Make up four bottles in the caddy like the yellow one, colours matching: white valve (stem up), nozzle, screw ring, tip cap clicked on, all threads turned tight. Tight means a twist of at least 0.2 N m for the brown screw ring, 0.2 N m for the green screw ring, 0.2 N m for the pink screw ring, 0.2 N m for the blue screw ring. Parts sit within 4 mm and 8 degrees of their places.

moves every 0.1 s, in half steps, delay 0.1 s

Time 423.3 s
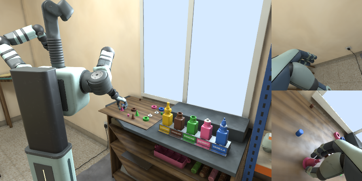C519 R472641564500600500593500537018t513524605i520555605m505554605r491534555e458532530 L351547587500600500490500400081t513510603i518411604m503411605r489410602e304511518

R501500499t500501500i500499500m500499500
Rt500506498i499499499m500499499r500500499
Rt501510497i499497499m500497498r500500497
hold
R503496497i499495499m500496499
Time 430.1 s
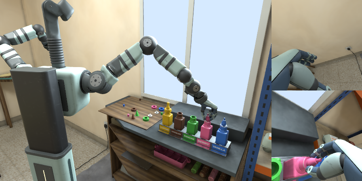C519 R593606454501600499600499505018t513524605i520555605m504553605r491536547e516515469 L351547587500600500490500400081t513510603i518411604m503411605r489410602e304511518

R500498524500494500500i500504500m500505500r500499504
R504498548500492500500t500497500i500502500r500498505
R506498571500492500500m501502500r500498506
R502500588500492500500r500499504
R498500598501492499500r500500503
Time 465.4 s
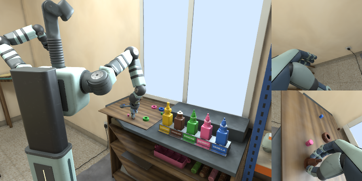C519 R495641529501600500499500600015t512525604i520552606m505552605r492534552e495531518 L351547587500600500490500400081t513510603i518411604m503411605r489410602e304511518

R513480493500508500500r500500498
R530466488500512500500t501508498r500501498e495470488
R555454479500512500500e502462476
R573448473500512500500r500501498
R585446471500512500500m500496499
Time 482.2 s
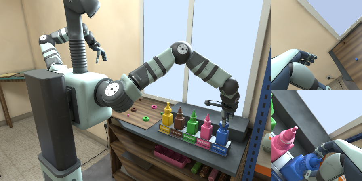C519 R609608442501600499574500567035t512514604i519562605m505561605r492536547e540515434 L439547570500600500450500413081t513510603i518411604m503411605r489410602e368511526

R496502496500612500500
R496502496500614500500
R494502497499614499500
R496502498499614499500
R496502498500614500500
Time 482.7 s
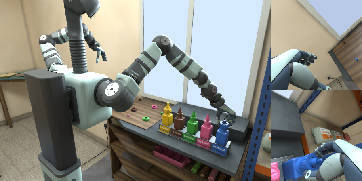C519 R608608442501600499596499472035t512515604i520563605m505562605r492536547e528516454 L439547570500600500450500413081t513510603i518411604m503411605r489410602e368511526

R496502498500614500500
R496502498500614500500
R496502498500614500500
R496502501500614500500
R496502501500612500500
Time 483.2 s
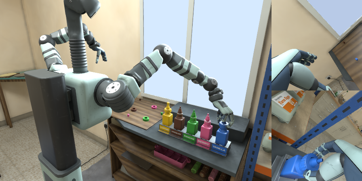C519 R608608442501600499525499403035t512514604i520563605m505562605r492536547e536530456 L439547570500600500450500413081t513510603i518411604m503411605r489410602e368511526

R496502501500596500500
R496502498501574501500
R496502498501542501500
hold
hold
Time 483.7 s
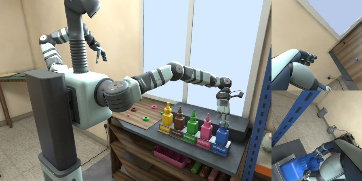C519 R607609442501600500462500408035t512515604i520563605m505562605r492536547e545544451 L440547570500600500450500413081t513510603i518411604m503411605r489410602e368511526

hold
R497502500500502500500t501513498i500493499m500494499
R499502499500504500500t500505500i500497500m500498500
Rt500499500i499500500m500501500
R497500497500500500500i499501500
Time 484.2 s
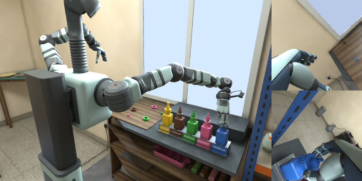C519 R607609442501600499460500409036t512513605i520563605m505562605r492536547e545545451 L439547570500600500450500413081t513510603i518411604m503411605r489410602e368511526

R500500497500476500500m500501500
R502498496500444500500t500499500i500501500m500501500
R499496496499416501500t500497500i500503500m500503500
R497496497500398500500t500494500i500507500m500508500r500499502
R499496499500390500500t500496500i500505500m500507500r500498505e443424520
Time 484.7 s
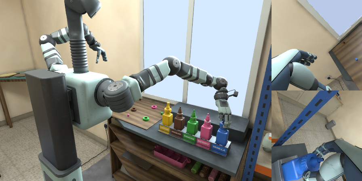C519 R608609442500600499505499400042t512511604i519566605m505565605r492536547e537530455 L440547570500600500450500413081t513510603i518411604m503411605r489410602e368511526

R500498497500388500500m500504500r500498506
R501500499501388499500r500498505
R503500497501388499500r500499504
R501500499500388500500
R501500499500390500500e514474457
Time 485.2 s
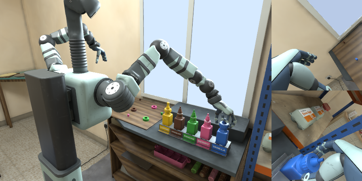C519 R608608442500600499589499455050t512507604i519570605m505570605r492533554e528515453 L439547570500600500450500413081t513510603i518411604m503411605r489410602e368511526

R501500499501388501500t500501500
R501500499501388501500r500500501
R503500500503388500500
R503500500501388499500
R500500500500386500500e565548420
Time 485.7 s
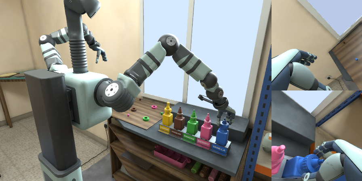C519 R608609443500600499585500552050t512508604i519570605m505570605r492533556e540515433 L439547570500600500450500413081t513510603i518411604m503411605r489410602e368511526

R497500500500388500500
R499500499501404501500
R497500497501428501500
R497498497500460500500
R496498498500486500500
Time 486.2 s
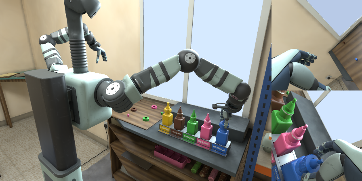C519 R609609443500600500518500598050t512508604i519570605m505570605r492533556e552529417 L440547570500600500450500413081t513510603i518411604m503411605r489410602e368511526

hold
hold
Rt500502500i501498500m501498500
Rt500505500i501495500m501495500
Ri500495500m500495500
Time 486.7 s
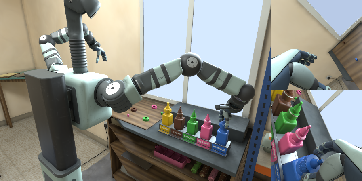C519 R608609443500600500516500599048t512509604i520569605m505569605r492533556e552529417 L440547570500600500450500413081t513510603i518411604m503411605r489410602e368511526

Rt500505500i500495500m500495500
Rt500504500i500495500m500495500
Rt500504500i500495500m500495500
Rt500501500i500499500m500499500
Rt501509499i499497499m500497499r500501499
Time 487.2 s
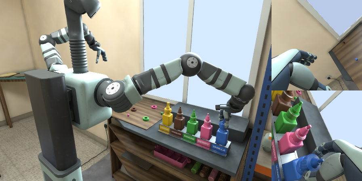C519 R608609443500600500516500599038t512512605i520563606m505563606r492533556e552529417 L440547570500600500450500413081t513510603i518411604m503411605r489410602e368511526

Rt502518497i499493499m500494498r500500497
Rt502523495i499490498m499491497
R497498500500504500500t501521495r500500498
R497498500500528500500t501522495i499487498m500488497r500500498
R499500499500556500500r500500498
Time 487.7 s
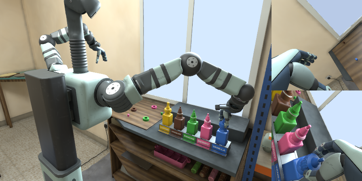C519 R609609443500600500524500597035t512515604i520563605m505563605r492534552e551527419 L440547570500600500450500413081t513510603i518411604m503411605r489410602e368511526

R499500499499584499500r500500498
R497500497499602499500
R497500497499610499500t503522494i498489497r500500498
R499500496499610499500
R499500496500610500500
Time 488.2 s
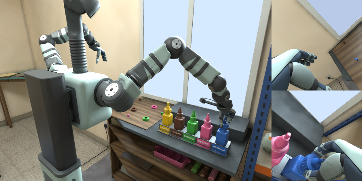C519 R608609442501600499591500541035t512515604i521562605m506562605r492534549e537513438 L439547570500600500450500413081t513510603i518411604m503411605r489410602e368511526

R499500499500610500500r500501498
R499500499499612499500
R499498499499612499500e475532567
R499500499500612500500
R499500499500612500500r500501499
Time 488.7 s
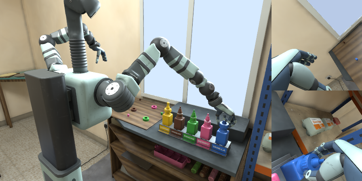C519 R608609442501600499583499444035t512515604i521562605m506562605r492535548e528518455 L439547570500600500450500413081t513510603i518411604m503411605r489410602e368511526

R497500497500614500500
R497500497500612500500
R496502498500612500500
R496502498501608501500
R496500498501592501500
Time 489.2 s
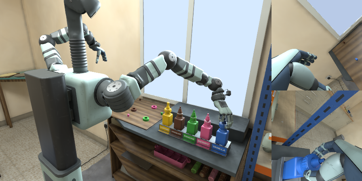C519 R608609442501600499494499400035t512515604i521562605m506562605r492536547e540535454 L439547570500600500450500413081t513510603i518411604m503411605r489410602e368511526

R494500497501572501500
R494500497500540500500
hold
hold
hold
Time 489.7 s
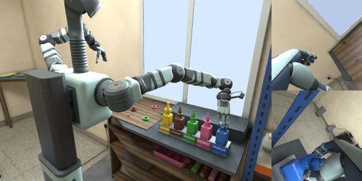C519 R608610442501600499460499408035t512515604i521562605m506562605r492536547e545545451 L439547570500600500450500413081t513510603i518411604m503411605r489410602e368511526

R499500499501500501500
Rt502517497i498491499m499492498
Rt501506499i499497499m500497499
R497498500500502500500t500499500i501500500m501500500
R497498500500504500500i501501500m501501500
